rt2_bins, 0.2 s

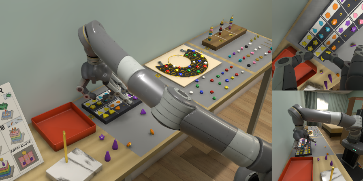R 721 -111 68, -5 -6 -100, -96 -28 6, 23, tips 0 -24 158, 30 122 159, 0 22 160, -30 123 158. Base. Camera 217 899 939, 27 -76 -59, -93 -36 5

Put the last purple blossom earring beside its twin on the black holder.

0 115 151 130 104 125 145 217 128 128 128 128 128 128 128 128 128 128 128 128 128 128 128
